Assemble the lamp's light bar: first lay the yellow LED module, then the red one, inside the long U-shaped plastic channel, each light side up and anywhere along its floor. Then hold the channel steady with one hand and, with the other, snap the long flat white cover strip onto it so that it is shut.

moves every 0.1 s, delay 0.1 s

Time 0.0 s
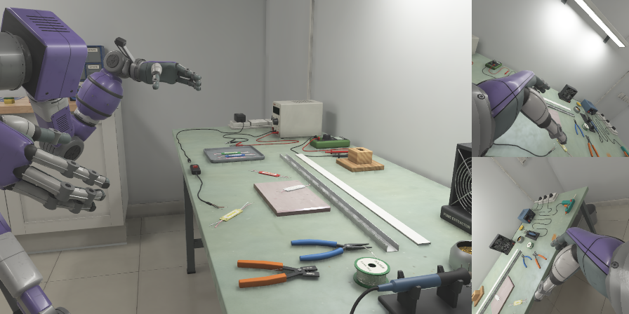C514 R450531372559540571561535429096t515488623i521606624m504606625r487607622e350553346 L463517516545536418411512456096t515512623i521394624m504394625r487393622e374562532

hold
Lm500502500
Li498500500m500519499r500511501
Li496500500m500544485r500542494
Li495500500m502554462r502563467
Lm502539457r503549448
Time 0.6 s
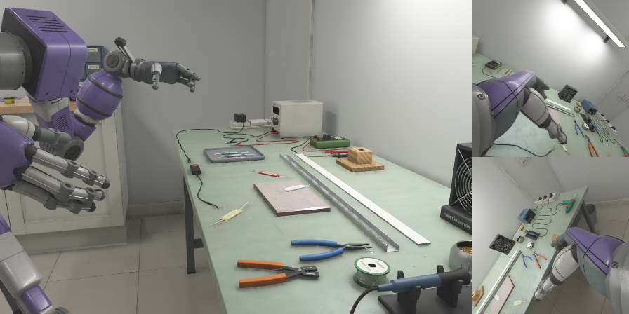C514 R450531372559540571561535429096t515488623i521606624m504606625r487607622e350553346 L463517516545536418411511456085t515512623i518395624m504430616r487425619e374562532

Li498500500m502516471r502521457
Lr501502478
Lm500501494r500499492
Lm500500495
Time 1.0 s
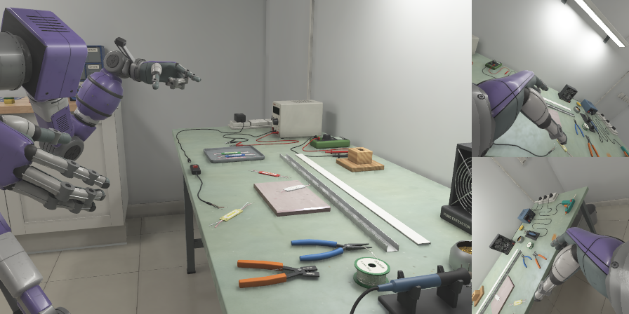C514 R450531372559540571561535429096t515488623i521606624m504606625r487607622e350553346 L463517516545536418411511456072t515512623i515395624m506457579r490460568e374562532

Rt507504501i500503499m500501500
Rt537527501i501509496m500509499r500504499
Rt557557487i503525486m500522495r499513495
Rt548581466i505530479m500538483r497528485
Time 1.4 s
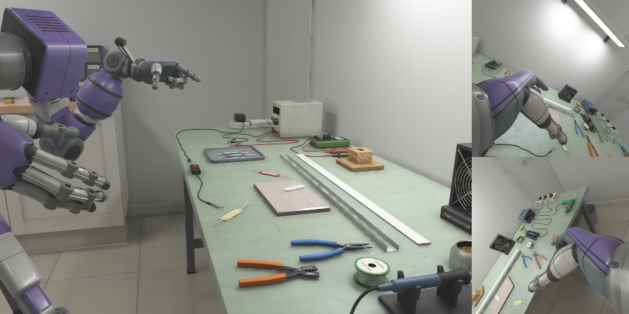C514 R450531372559540571561535429094t541503625i522611622m504613625r487609621e350553346 L463517516545536418411511456072t515512623i515394624m506456574r490460566e374562532

Rt508585454i504527478m500534480r496530480
Rt485558465i503515485m501520484r496520485
Rt480529483m501508492r498510491
Rt489509495r499504495
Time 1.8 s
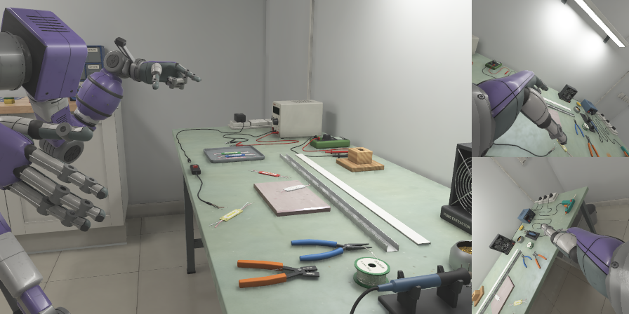C514 R450531372559540571561535429034t565597578i526640602m504651604r483642601e350553346 L463517516545536418411511456072t515512623i515394624m506456574r490460566e374562532

Rt493504499
R500502500t495502499 L500502500
R500508500t497502499e496500493 L500507500e492500503
R500515500e494503488 L500513500e487503506
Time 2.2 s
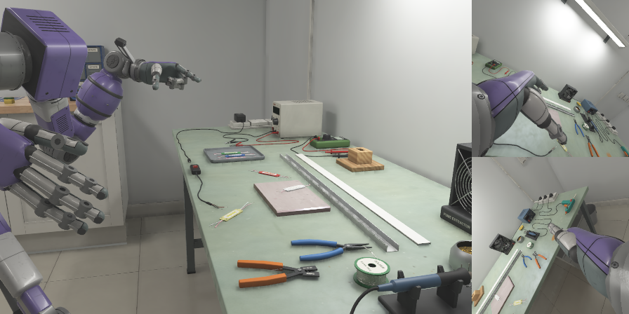C514 R450532372559540571561535429028t556603575i527640601m505653602r482644597e350553346 L463517516545536418411512456072t515512623i515394624m506456574r490460566e374562531

R500520500e494509488 L500519500e486508505
R500524500e494513492 L501524500500500500500e488512500
R500526499e494515494 L501527500e488514498
R500524499t501500500e496516495 L500524500e491514498
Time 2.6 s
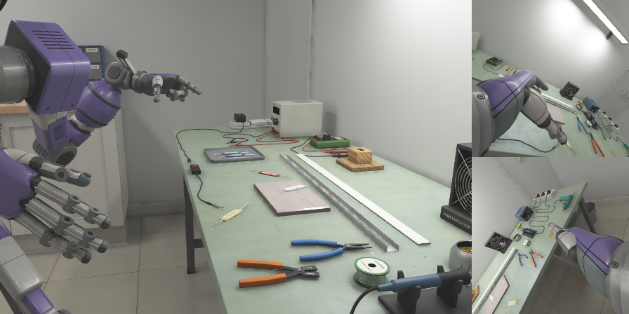C514 R451542372559540571561536429028t556604575i527640601m505653602r482644597e347557342 L463527515544536418411511457072t515512623i515394624m506456574r490460566e368565533

R500523500501500501500e498517495 L500523500e493515499
R500521500t499500500e500517495 L500521500e494514499
R500522500500500500500t497501500e500518495 L500522500e495515499
R500520500e500519495 L500520500e496515500
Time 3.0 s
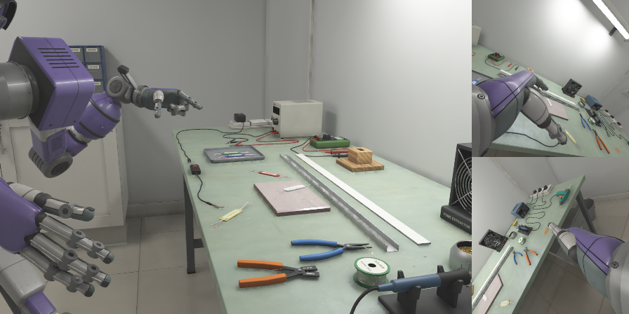C514 R450552372558540571561537430028t557603574i527640601m505653602r482644597e345564340 L463537515544536418411511456072t515512623i515394624m506456574r490460566e365572532

R500521500t499501500e501519495 L500521500e495515499
R500523500t501500500e501520495 L500523500e495515498
R500523500e500520495 L500523500e495516498
R500521500t501500500e501520495 L500521500e496515498
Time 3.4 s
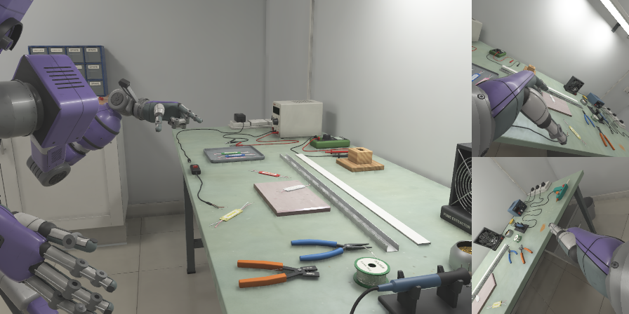C514 R451561372558540571561536429027t555604574i527640601m505653602r482644597e345572338 L463546515544536418411511457072t515512623i515394624m506456574r490460566e363578531

R500519500t502499500i500503496e502519494 L500519500e496514499
R500515500t499500500e503517493 L499516500e496512501
R500509500e504513493 L499511500e496508502
Rt499500500e502505496 Le496502501
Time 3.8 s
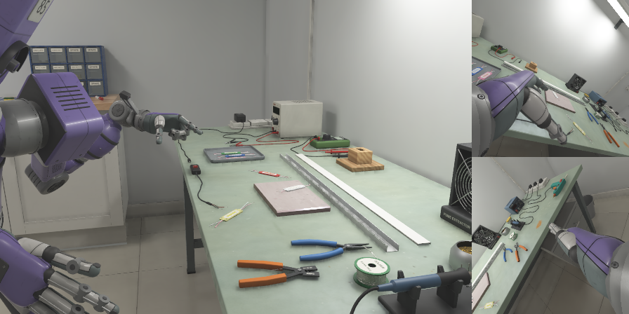C514 R451569372558540571561536429028t555604574i526640601m505653602r482644597e346580335 L463554515545536418411511456072t515512623i515394624m506456574r490460566e361584531

R500500500499500499500
Rt501500500
hold
R500501500
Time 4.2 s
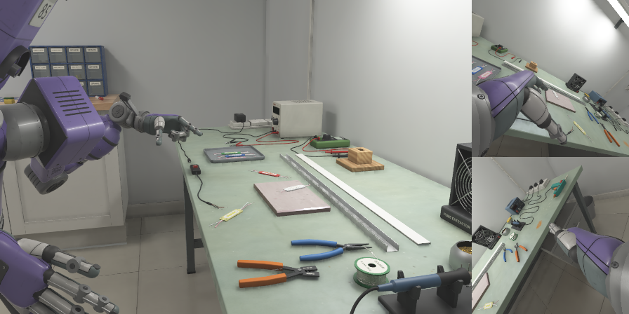C514 R450569372559540570561535429028t556604574i526640601m505653602r482644597e346582334 L463554515544536418411511457072t515512623i515394624m506456574r490460566e360585532

R500499500499499500500 L501500499501500500500t500497501i500502501
R504489498494496499500t501500500 L507500491506504499500t500492502i500508502
R509478496488493498500 L513499482512508499500t500489501i500512501
R512473496486491498500t499500500 L517499477515509499500t500488500i500511500
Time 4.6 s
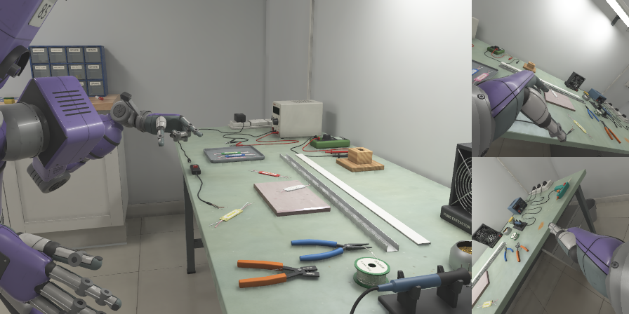C514 R451566371557543570564530430028t557604574i526640601m505653602r482644597e348580334 L464554513542541419409515461063t515507625i515402626m506456574r490460566e361584533

R512472496485490497500t497501500 L517499476516509498500t500491497i500507497
R511472495485490497500 L516499477516509498500t500491492i500508489
R511472495485491497500t499501500 L516499476516509499500t500488485i500512483
R512473496485491497500t501500500 L517499476516509499500t501490486i501510486
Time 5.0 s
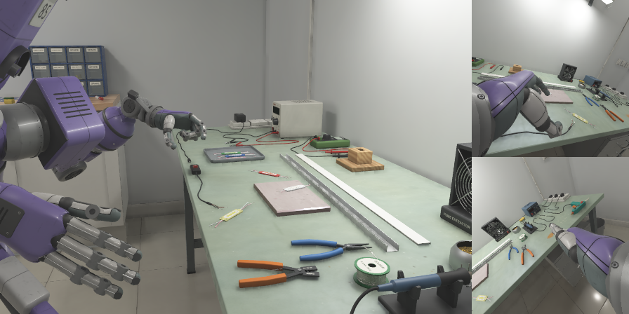C514 R456554369548557566575512435027t554604574i526640601m505653602r482644597e357571330 L471554503532558425405524478041t516492619i515416619m506456574r490460566e371578542

R511476496485491497500 L517500477516509499500t501490490i501510493
R511477496485491497500t501500500 L516501476516509499500i500503497
R511479496485491497500t501499500 L516502476515509498500t501487496i502511496m500500498r500500498
R512480496485490497500t499500500 L516504476515509498500t500498500i500501500m501500500r500501500
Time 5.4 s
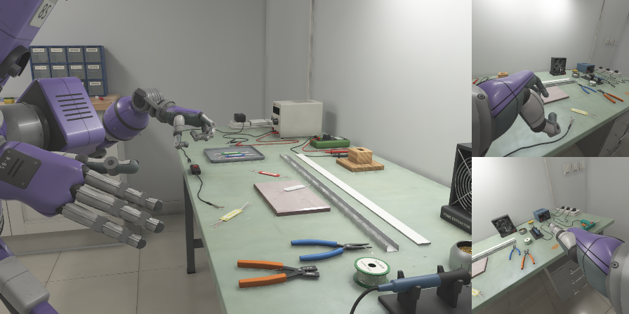C514 R461544367542569558583496445028t556604574i526640601m505653602r482644597e366562328 L477555493524574437404529498023t517480607i517427607m506456574r490460566e385569551

R511483497485490497500t497501500 L516505476516509499500t500495499i501506499m500500499r500500499
R511487496485491496500t494502500 L516507476516509499500t499505501i499497502m500500501r500500501
R511491496485491496500t498501500 L517509475516509498500t500502500
R511497497485491497500t502499500 L516511476515509498500
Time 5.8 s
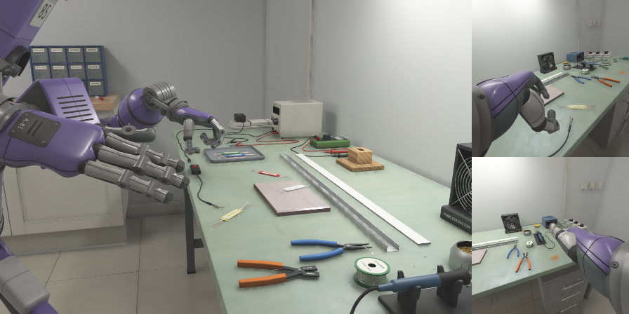C514 R465538365538580547590481460027t552605574i526640601m505653602r482644597e372555329 L484558483518587453406529518018t516477606i517431607m506457574r490460565e401559556

R511501497485491497500t503499500 L516512475516509498500i500499500
R511504497485491497500 L516514475516509499500
R510508496485491497500 L516516475515509499500
R510510496485490497500 L516517475516510498500
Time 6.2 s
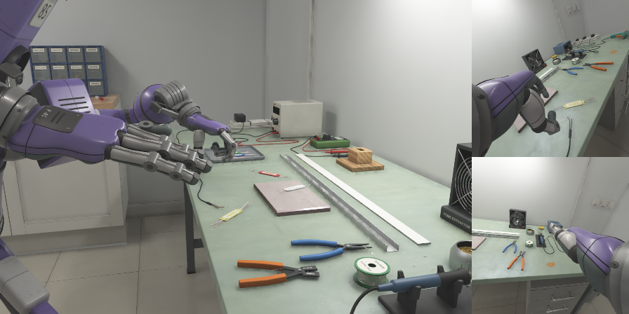C514 R470539363535588533593471478028t555604574i526640601m505653602r482644597e376552330 L491564473515595472410525537020t517478606i517429608m506456574r490460566e418550555

R511513496485490497500 L516517475516509498500
R511514497485491497500 L515516476515509499500
R510516497485491497500 L513515479513508499500
R510516497485490496500 L508509487508505499500
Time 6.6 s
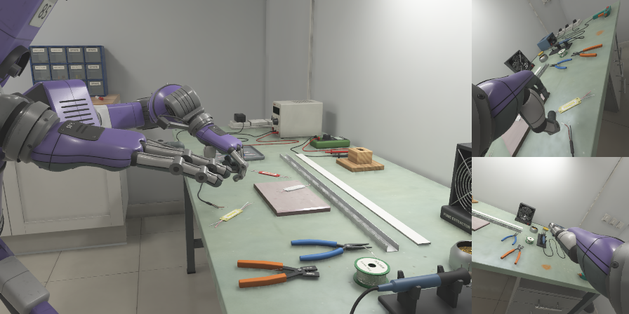C514 R474544361535592518594465499028t555604574i526640601m505653602r482644597e377552330 L497571463515599493417516554020t517478606i517429608m506456574r490460566e435542548

R509516497486491497500 L503503495
R506509499491495498500
hold
hold
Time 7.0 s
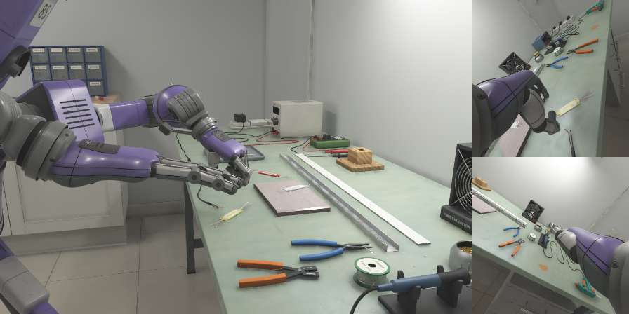C514 R478549359537593506592463515028t555604574i526640601m505653602r482644597e378553331 L498573461515599497419515557020t517478606i517429608m506456574r490460566e441540545

R499500500500500500500
L500502500501500501500
R500501500 L504510499502500506500
L507518497502500510500
L508522497502500511500
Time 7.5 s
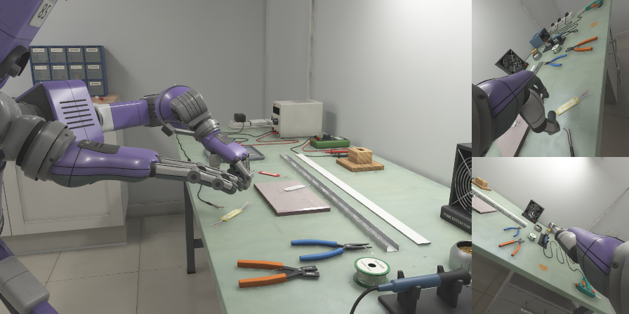C514 R477550359537593506592463515028t555604574i526640601m505653602r482644597e378553331 L499575461510599498418509557020t517478606i517429608m506456574r490460566e442539544

L506522498502500508500
L503518499501500504500
L500514500
hold
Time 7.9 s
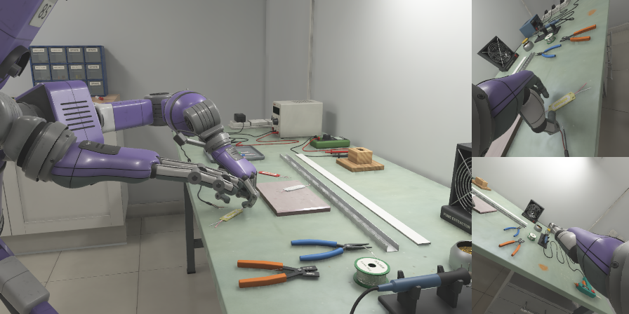C514 R478550359537593506592463515028t555604574i526640601m505653602r482644597e378553331 L501584460500600501418499557020t517478606i517429608m506456574r490460566e446538541

L500502500
hold
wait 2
L500502500
L500504500
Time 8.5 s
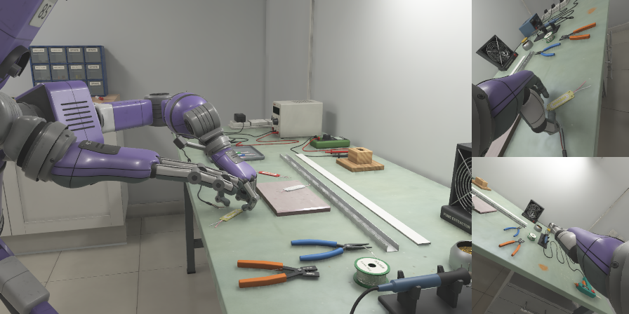C514 R477550359537593506592463515028t555604574i526640601m505653602r482644597e378553331 L501585460500600501418500557020t517478606i517429608m506456574r490460566e446538541

L500506500
L500506500
L500505500
L500505500
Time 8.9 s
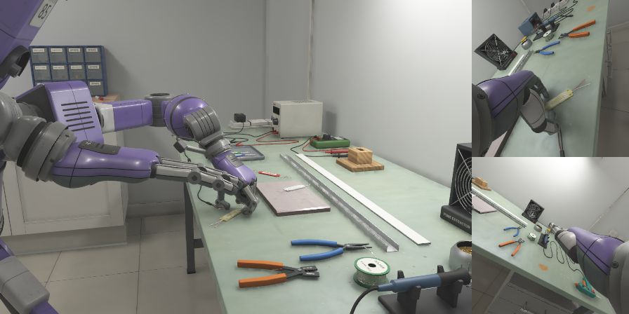C514 R478550359537593506592463515028t555604574i526640601m505653602r482644597e378553331 L501587460500600501418500557020t517478606i517429608m506456574r490460566e446538541

L500506500
L500500500
hold
hold
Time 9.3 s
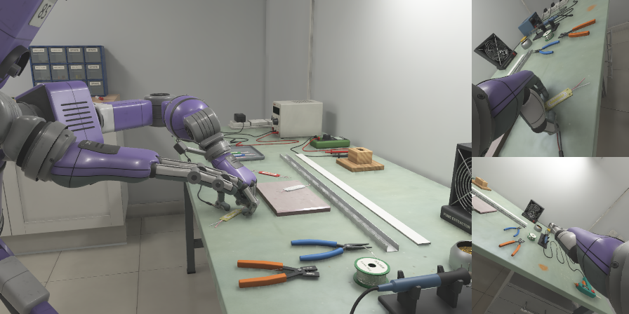C514 R477550359537593506592463515028t555604574i526640601m505653602r482644597e378553331 L501588460500600500418500557020t517478606i517429607m506456574r490460566e446538541

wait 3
Lt500499500i500501500
Lt501495500i501505500
hold
Li500505500
Li500504500
Lt500499500i500504500
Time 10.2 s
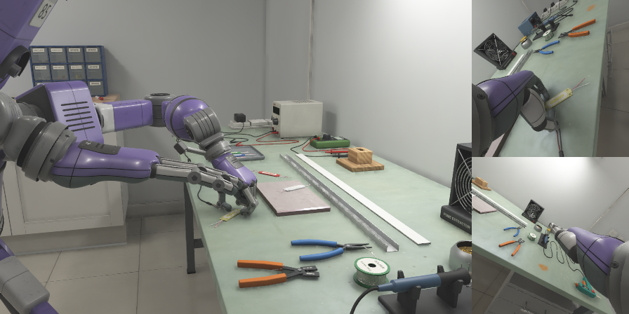C514 R478550359537593506592463515028t555604574i526640601m505653602r482644597e378553331 L501588460500600501418500557013t517473606i518434607m506456574r490460566e446538541

Lt500498500i501504500
Lt500497500i501504500
Lt500496500i500504500
Lt500496500i500504500
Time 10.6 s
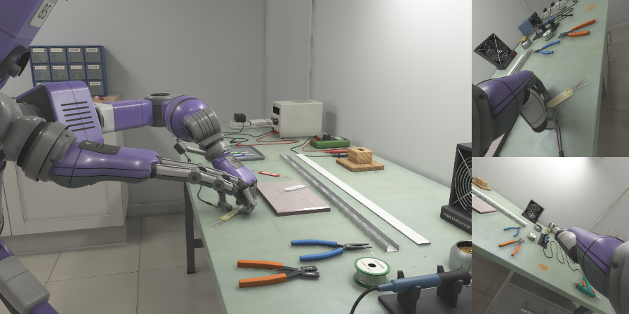C514 R478550359537593506592463515028t555604574i526640601m505653602r482644597e378553331 L501588460500600501418500557008t518471606i518439607m506457574r490460566e446538541

Lt500499499i500501499
L500501501t501497498i501504498m500500498r500500498
Lt501494496i502507496m500500497r500500497
L500501500t500493497m500500497r500500497
Lm500500497r500500497
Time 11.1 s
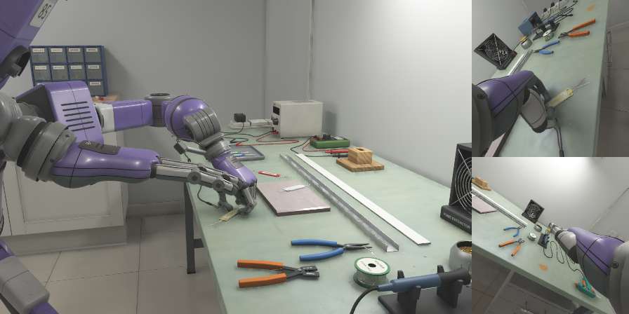C514 R477550359537593506592463515028t555604574i526640601m505653602r482644597e378553331 L501588460500600501418500557007t518469606i519439608m506456572r490460564e446538541

L500502500m500500497r500500497
Lm500500497r500500497
hold
Lm500500497r500499497
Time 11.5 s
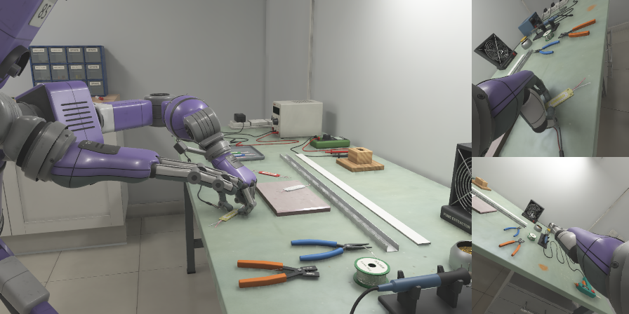C514 R477550359537593506592463515028t555604574i526640601m505653602r482644597e378553331 L501588460500600501418500557006t518469606i519439608m506456568r490460560e446538541

hold
Li500508496m500500497r500499498
hold
L500498500m500499498r500499499
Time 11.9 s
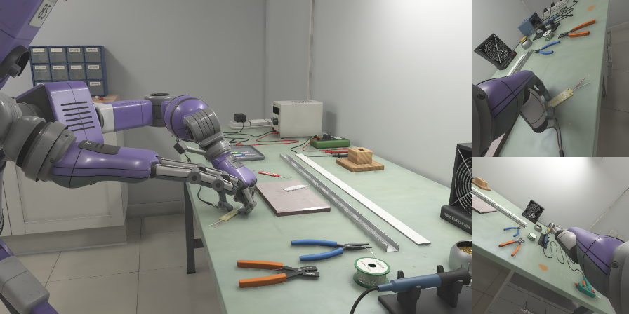C514 R477550359537593506592463515028t555604574i526640601m505653602r482644597e378553331 L501588460500600501418500557006t518469606i518439608m506456565r490459557e446538541

L500493500
L503487500500499499500
L507482500500498497500
L515480500499495493500
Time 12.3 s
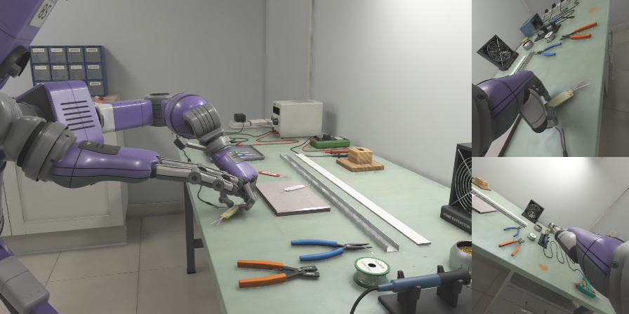C514 R477550359537593506592463515028t555604574i526640601m505653602r482644597e378553331 L502584460501600501417501556007t518469607i518439608m506455563r490458556e446538541

L523479500498492489500
L527482500498490486500
L528488500498489485500
L528493500498489485500
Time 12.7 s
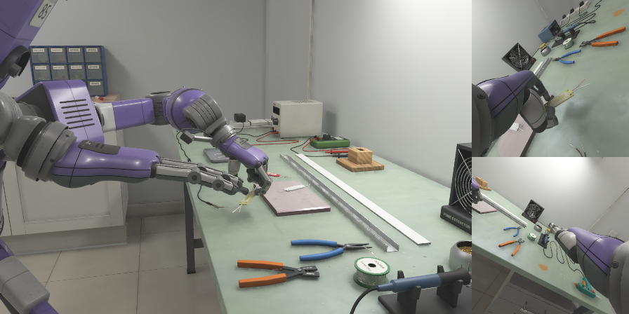C514 R477550359537593506592463515028t555604574i526640601m505653602r482644597e378553331 L512576460518598499413516546007t518469607i518439608m506455563r490458556e448537540

L528494500498489485500
L532496500498488486500
L538497500498486488500
L544500499499485494500
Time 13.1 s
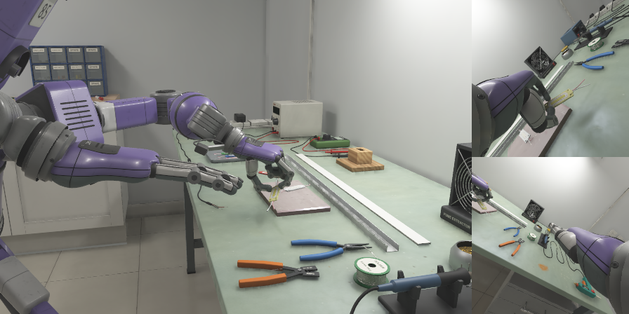C514 R477550359537593506592463515028t555604574i526640601m505653602r482644597e378553331 L526574460537593501411535529007t518469607i518439608m506455563r490458556e452536536

L549502499500483500500e529491464
L549503499501483505500e529492460
L545505499502485509500
L542506500502486512500
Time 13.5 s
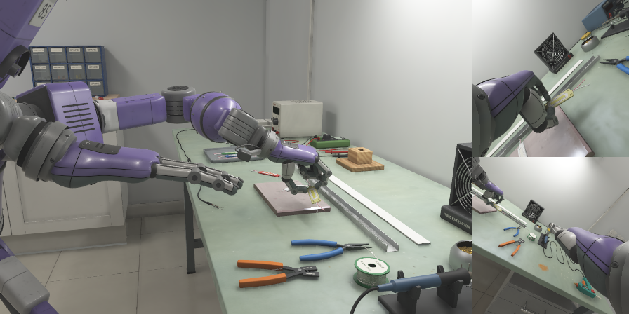C514 R478550359537593506592463515028t555604574i526640601m505653602r482644597e378553331 L546575460534593510406534508007t518469607i518439608m506455563r490458556e463532522

L541506500502487513500
L535506499501489512500
L528504499501491510500
L516502500500494506500
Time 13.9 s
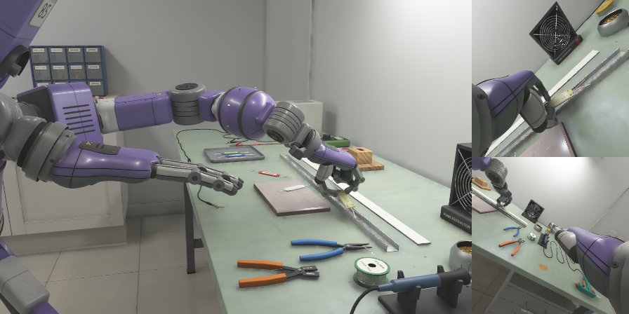C514 R478550359537593506592463515028t555604574i526640601m505653602r482644597e378553331 L561577459515597517402516491007t518469607i518439608m506455563r490458556e472529501

L507501500
hold
hold
L500505498499503501500
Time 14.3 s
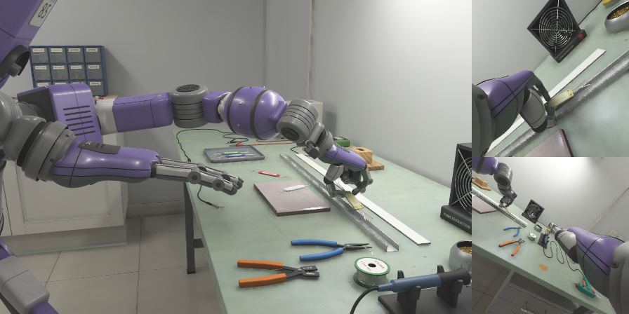C514 R477550359537593506592463515028t555604574i526640601m505653602r482644597e378553331 L564578459511598517402513487007t518469607i518439608m506455563r490458556e473530493

L500509497498506502500
L501510498
L500508499
L498505500500500501500
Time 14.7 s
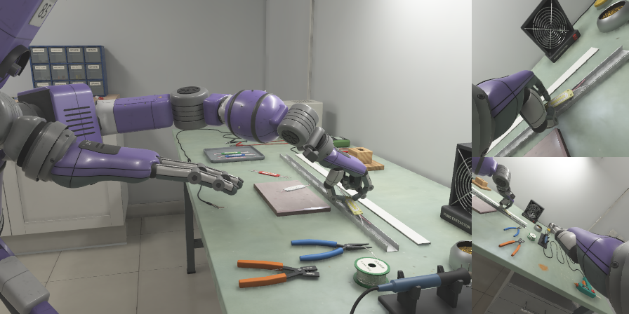C514 R478550359537593506592463515028t555604574i526640601m505653602r482644597e378553331 L564581458510598515401511492007t518469607i518439608m506455563r490458556e473531493

L498503500500500503500
L500503500499499507500
L501504500498497510500
L501504500498498508500
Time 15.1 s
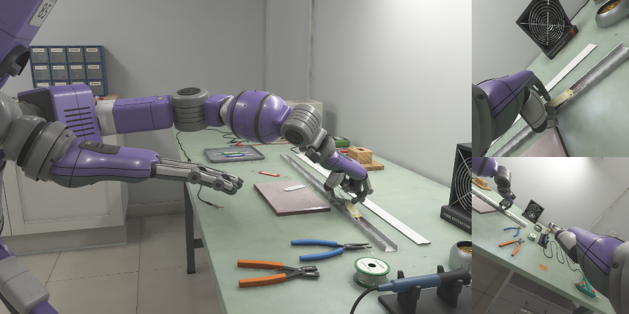C514 R477550359537593506592463515028t555604574i526640601m505653602r482644597e378553331 L564583459503599514400504491007t518469607i518439608m506455563r490458556e474531491

L501503500499499505500
hold
L500501500
hold
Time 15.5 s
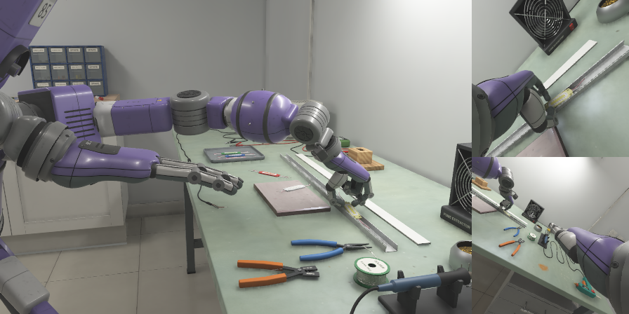C514 R478550359537593506592463515028t555604574i526640601m505653602r482644597e378553331 L564584458496599513401497489007t518469607i518439608m506455563r490458556e475532485

hold
Lt499496497i501506497r500499500
Lt500498499i501502499r500499500
Lt500501500i500499500r500501500
Lt500502500r500501500
Lt500503500i499498500
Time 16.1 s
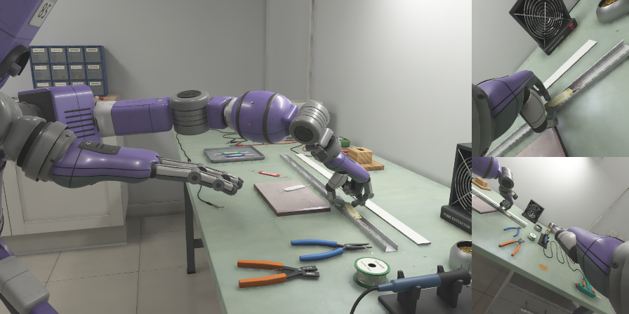C514 R478550359537593506592463515028t555604574i526640601m505653602r482644597e378553331 L564584459496599513401497489007t518469607i518438608m506455563r490457556e475532485

Lt500506500i499494500m500501504r500501503
Lt499510501i499489500m500501507r500501505
Lm500501507r500501505
Lt499504500m500500506r500501506
